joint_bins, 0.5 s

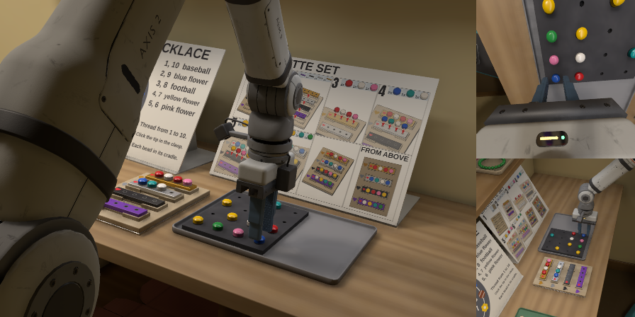R joints -30 36 103 0 42 95, 524 269 39, -1 0 -100, 91 42 -1, 29. Torso joints 443. Camera -9 -343 419, 58 75 -31, 80 -59 8

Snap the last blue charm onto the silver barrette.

128 132 128 128 124 128 68 128
